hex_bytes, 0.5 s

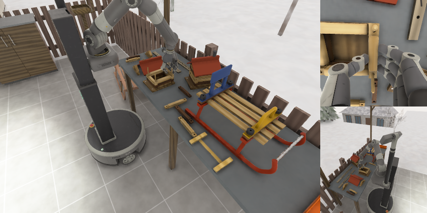R 57 768 1217, -3 99 13, 87 -4 50, 19, tips 0 -23 176, 30 18 178, 0 19 178, -30 20 178. Base. Camera 867, -1 69 72, 100 2 0

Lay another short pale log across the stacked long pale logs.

800800800800800800CBA8007997FC80087980380086280380085E803800800800
